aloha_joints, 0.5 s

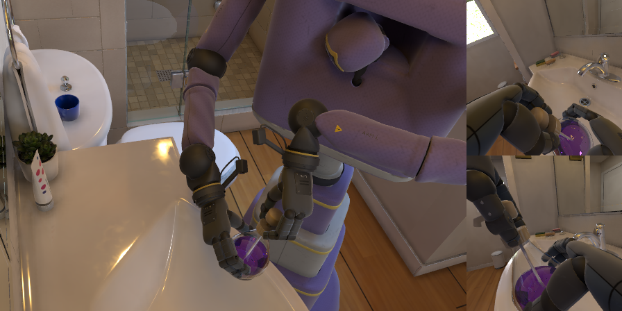R joints 16 18 -30 85 69 -32 5, 487 -57 103, 1 79 -62, 97 15 20, 80, tips 20 -12 104, 26 84 107, 7 84 107. L joints 72 3 -96 92 32 -99 139, 467 -34 188, 22 -23 -95, -74 -67 -1, 26, tips 17 -16 106, 26 -58 106, 7 -58 107. Torso joints 537. Camera 969 12 858, -67 -19 -72, -42 89 15
[1.258, 0.044, -1.681, 1.606, 0.556, -1.727, 2.425, 0.32, 0.017, -0.016, 0.106, 0.026, -0.058, 0.106, 0.007, -0.058, 0.107, 0.283, 0.318, -0.530, 1.480, 1.200, -0.550, 0.081, 0.97, 0.020, -0.012, 0.104, 0.026, 0.084, 0.107, 0.007, 0.084, 0.107, 0.537]

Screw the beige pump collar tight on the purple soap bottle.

[1.420, 0.241, -1.936, 1.822, 0.303, -1.183, 1.969, 0.14, 0.018, -0.035, 0.102, 0.026, -0.045, 0.101, 0.007, -0.050, 0.105, 0.286, 0.317, -0.532, 1.485, 1.170, -0.558, 0.108, 0.79, 0.018, 0.021, 0.106, 0.026, 0.051, 0.101, 0.007, 0.061, 0.105, 0.537]
